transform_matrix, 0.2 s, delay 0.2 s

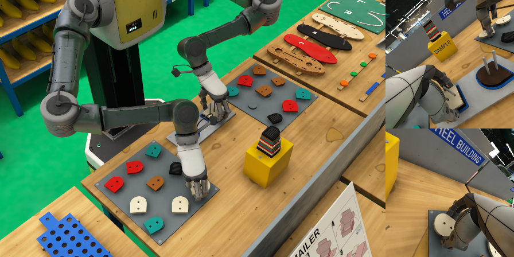R 705 -321 823, 0 0 -100, 83 -56 0, 49, tips 13 17 134, 26 83 135, 7 82 135, -12 47 60. L 541 -67 833, 0 0 -100, -100 -1 0, 55, tips 13 -14 134, 26 -84 136, 7 -86 135, -11 -47 60. Base. Camera 1171 -839 1837, -46 49 -74, 73 68 0
right matrix: 0.562 0.827 -0.002 0.705 0.827 -0.562 -0.002 -0.321 -0.003 0.000 -1.000 0.823; gripper: 0.049; thumb: 0.013 0.017 0.134; index: 0.026 0.083 0.135; middle: 0.007 0.082 0.135; ring: -0.012 0.047 0.060
left matrix: 0.012 -1.000 0.001 0.541 -1.000 -0.012 0.003 -0.067 -0.003 -0.001 -1.000 0.833; gripper: 0.055; thumb: 0.013 -0.014 0.134; index: 0.026 -0.084 0.136; middle: 0.007 -0.086 0.135; ring: -0.011 -0.047 0.060
base: 0.000 0.000 0.000

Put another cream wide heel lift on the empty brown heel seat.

right matrix: 0.562 0.827 -0.002 0.704 0.827 -0.562 -0.003 -0.322 -0.003 0.000 -1.000 0.832; gripper: 0.035; thumb: 0.014 0.038 0.130; index: 0.025 0.072 0.134; middle: 0.006 0.072 0.132
left matrix: 0.074 -0.997 -0.001 0.544 -0.997 -0.074 0.005 -0.063 -0.005 0.001 -1.000 0.885; gripper: 0.070; thumb: 0.012 -0.008 0.134; index: 0.026 -0.093 0.136; middle: 0.007 -0.093 0.135; ring: -0.011 -0.045 0.067
